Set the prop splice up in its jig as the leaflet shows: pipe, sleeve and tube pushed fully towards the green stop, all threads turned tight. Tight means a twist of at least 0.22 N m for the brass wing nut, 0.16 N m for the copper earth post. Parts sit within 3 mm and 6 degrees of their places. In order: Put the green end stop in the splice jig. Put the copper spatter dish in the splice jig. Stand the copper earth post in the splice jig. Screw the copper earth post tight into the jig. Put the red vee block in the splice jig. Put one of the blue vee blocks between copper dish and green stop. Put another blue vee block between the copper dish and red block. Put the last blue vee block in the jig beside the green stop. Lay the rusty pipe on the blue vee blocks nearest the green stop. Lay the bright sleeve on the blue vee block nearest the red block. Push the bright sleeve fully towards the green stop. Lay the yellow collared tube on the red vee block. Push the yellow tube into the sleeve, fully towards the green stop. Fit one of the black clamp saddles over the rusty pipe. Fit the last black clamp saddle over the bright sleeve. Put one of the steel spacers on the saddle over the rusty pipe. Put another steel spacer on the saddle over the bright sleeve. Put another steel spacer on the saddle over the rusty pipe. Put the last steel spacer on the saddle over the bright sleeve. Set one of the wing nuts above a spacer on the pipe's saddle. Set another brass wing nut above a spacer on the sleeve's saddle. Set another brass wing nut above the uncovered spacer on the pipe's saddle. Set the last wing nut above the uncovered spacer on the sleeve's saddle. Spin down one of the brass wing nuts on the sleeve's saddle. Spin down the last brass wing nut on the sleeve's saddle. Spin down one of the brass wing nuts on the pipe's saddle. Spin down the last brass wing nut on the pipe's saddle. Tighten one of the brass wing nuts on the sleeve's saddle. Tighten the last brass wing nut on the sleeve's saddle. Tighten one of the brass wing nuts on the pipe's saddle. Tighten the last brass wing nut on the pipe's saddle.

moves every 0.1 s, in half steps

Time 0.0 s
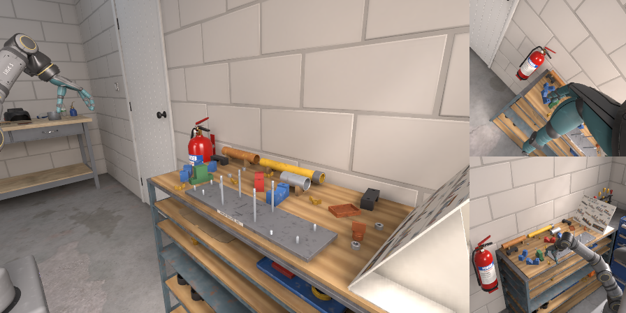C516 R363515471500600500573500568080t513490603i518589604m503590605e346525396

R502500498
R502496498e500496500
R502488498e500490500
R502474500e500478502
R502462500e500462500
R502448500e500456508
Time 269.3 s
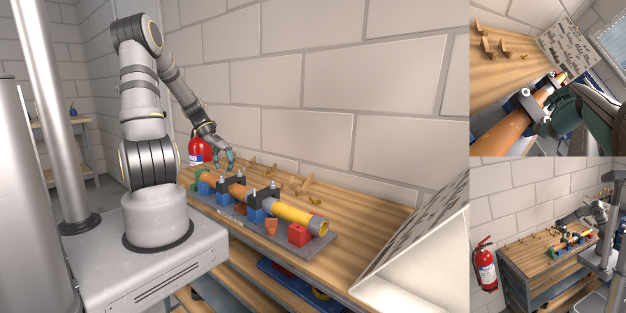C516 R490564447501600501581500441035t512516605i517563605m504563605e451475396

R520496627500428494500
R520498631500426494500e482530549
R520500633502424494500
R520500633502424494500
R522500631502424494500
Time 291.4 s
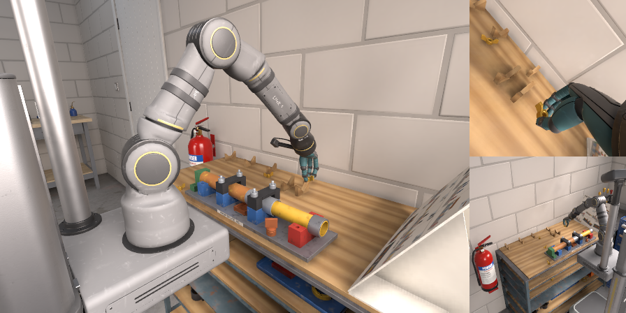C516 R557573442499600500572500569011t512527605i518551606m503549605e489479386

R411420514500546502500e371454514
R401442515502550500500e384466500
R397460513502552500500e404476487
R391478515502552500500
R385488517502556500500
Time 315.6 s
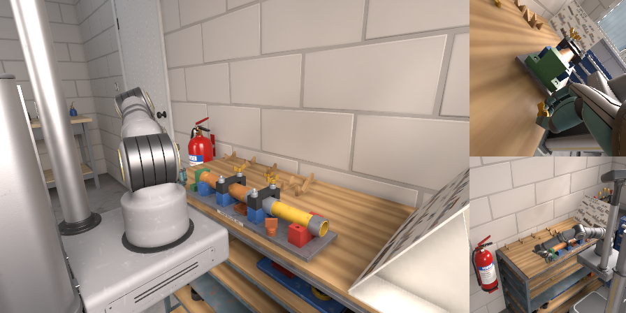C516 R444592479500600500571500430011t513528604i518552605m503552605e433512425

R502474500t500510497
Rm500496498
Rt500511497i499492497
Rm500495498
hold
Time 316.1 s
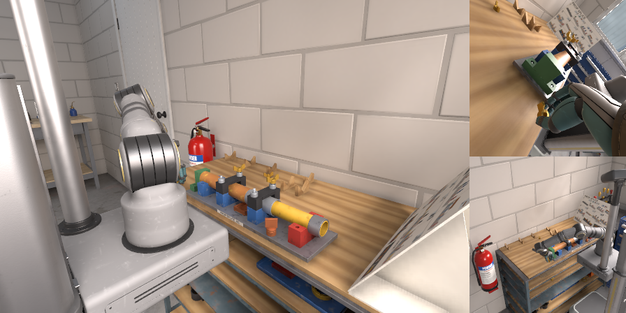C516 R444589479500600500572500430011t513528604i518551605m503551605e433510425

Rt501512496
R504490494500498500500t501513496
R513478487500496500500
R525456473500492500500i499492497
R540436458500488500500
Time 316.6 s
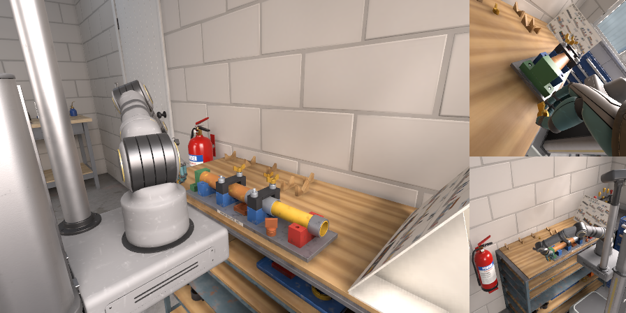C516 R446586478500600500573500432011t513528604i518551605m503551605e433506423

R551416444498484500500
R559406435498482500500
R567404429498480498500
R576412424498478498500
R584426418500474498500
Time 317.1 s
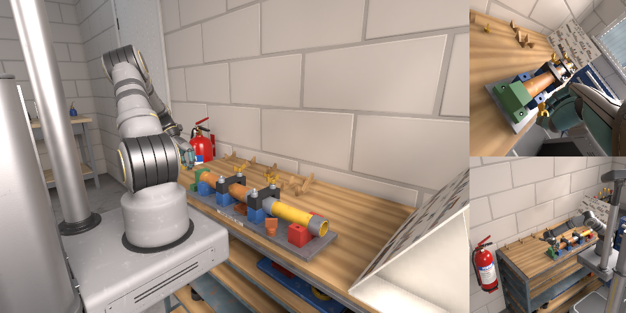C516 R458568465500600500581500441011t513528604i517551605m503551605e438486408

R592444414498474498500
R600462411498472498500
R606480411498472498500
R606492413498472498500
R602502417498474498500
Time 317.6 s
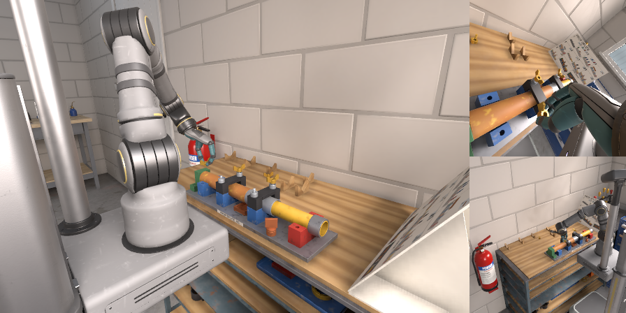C516 R478560447501600500591499458011t513528604i517551605m503551605e451472389

R581514432498478498500
R554526453
R527528475500492500500
R512520491500498500500
Rt500513496
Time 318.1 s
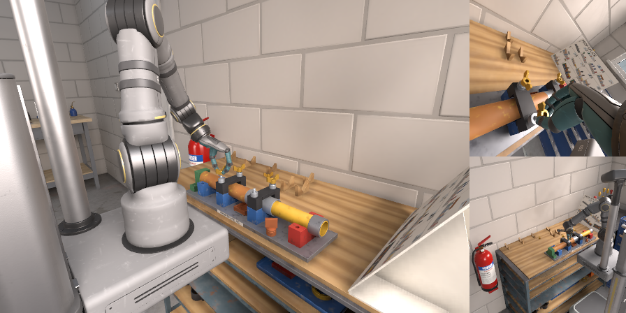C516 R488565438501600500595499468011t513528604i517551605m503551605e456470382

hold
hold
R502498502498500500500
R500498502496500502500
R500500502
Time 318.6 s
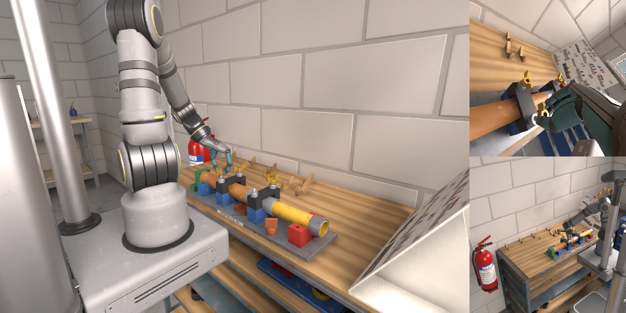C516 R489565438501600498595499468011t513528604i517551605m503551605e456470382

R500504500
R502506500
R502508500
R502508500
R502508498
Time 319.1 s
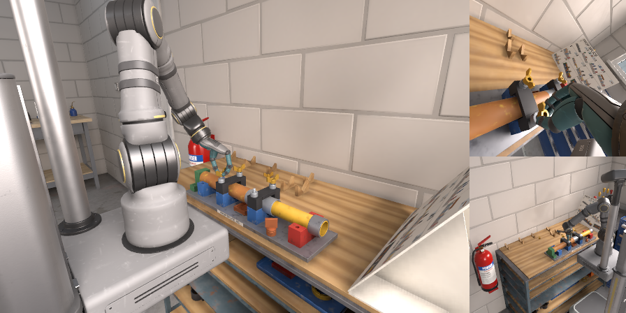C516 R488566438501600498595499468011t513528604i517551605m503551605e455471384

R502508498
R502508498500502500500
R502506500500514500500
R504504500500532500500
R504502500500556500500
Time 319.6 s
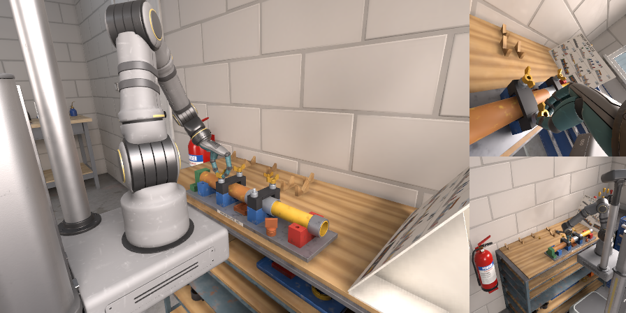C516 R488568438500600498591499459011t512528604i517551605m503551605e454471386

R504502498498576500500
R504502498498588500500
R504502498500588500500
R504500498500576500500
R504500498500558500500
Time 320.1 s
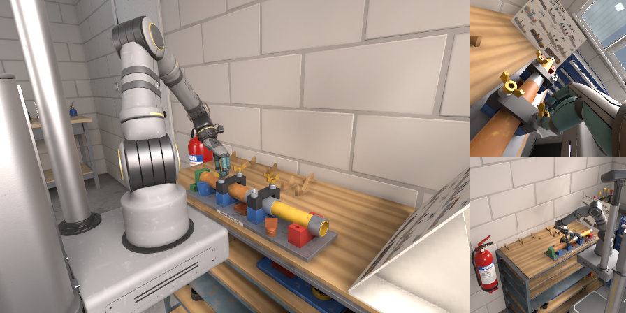C516 R489568438500600498554498416011t511528604i517551605m503551605e451476398

R502502498500536502500
hold
hold
R502500500
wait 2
Rt501507498i500496499m500497499
Rt500499500i500499500m500499500
Ri500501500m500501500
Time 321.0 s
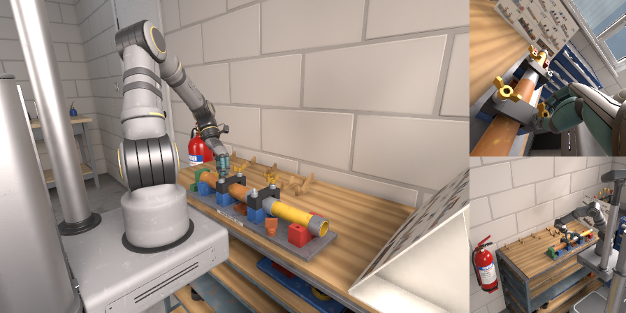C516 R489568438499600498544499410013t511526605i518552605m503552606e451477401

Rt500498500i500502500m500502500
Rt500498500i500502500m500503500
Rt500497500i500503500m500503500
Rt501496500i500505500m500504500
R502500498
Ri500502500
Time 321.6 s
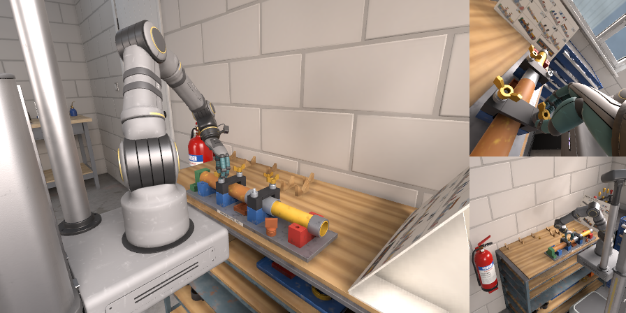C516 R489568438499600498544499410023t511522605i518558605m503558606e451478401

Rt501499500
Rm501500500
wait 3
R502490500
R502472500
R504454506500494500500t500498500i500502500m500501500
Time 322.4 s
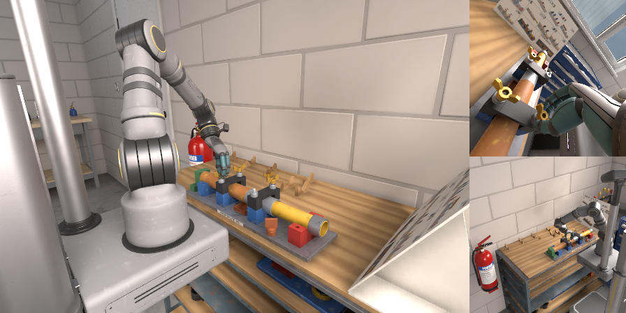C516 R489565438499600498544499410024t512521605i518558605m504558606e451477400

R507442514500486500500
R512448535500470500500
R519468557500452500500e490504506
R526486575500438500500
R530496584500432500500
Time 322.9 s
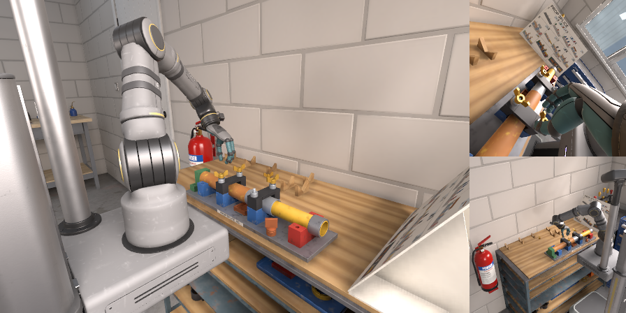C516 R492558448499600497568499426027t512519605i518559605m504559606e451476399

R530500586502430500500
R530500586502430500500
R532502584502428500500
R534504584502428500500
R538510582502428500500
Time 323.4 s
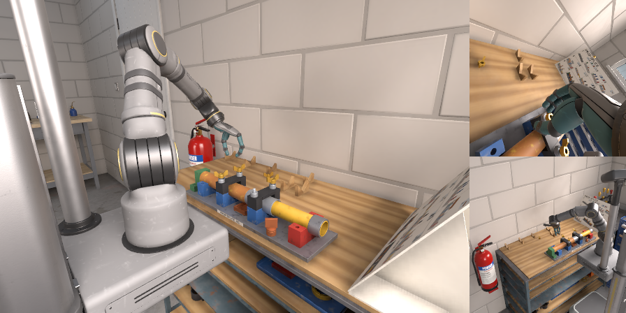C516 R498558465500600497595499468027t512519605i518559605m504559606e451479403

R542514578504428500500
R546520576504428500500
R551524572504430500500
R553530569502430500500
R559534565502430500500
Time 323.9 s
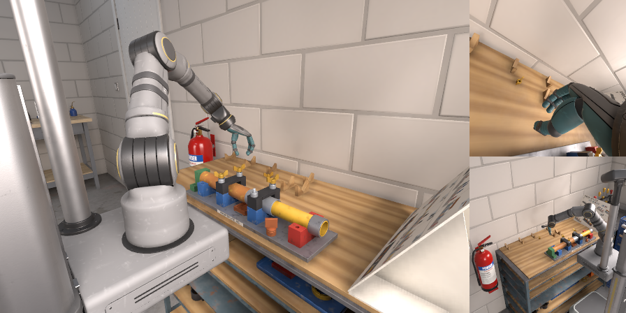C516 R508563481501600498598500518027t512519605i518559605m504559606e455482408

R563540561502428502500
R565544559502428502500
R567548559502428502500
R569548559504428502500
R569550559504428502500
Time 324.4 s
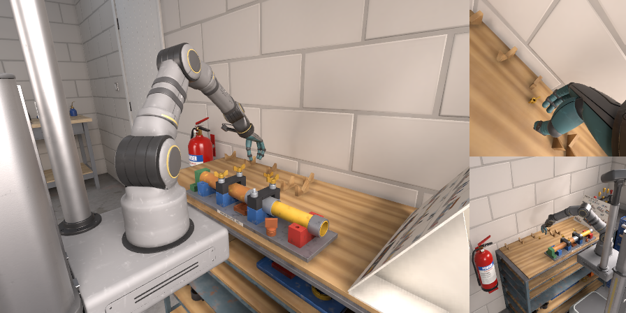C516 R521572493500600498577501564027t512519605i518559605m504559606e468487413

R569548557504430502500
R569550557504432502500
R567552555504434502500
R558552545504446502500
R541548526506464502500
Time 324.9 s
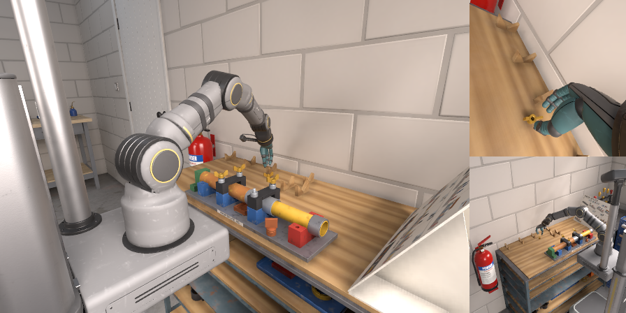C516 R534583505500600498541502591027t512519605i518559605m504559606e494503415

R521538511
R510524502504492500500
hold
hold
hold
hold
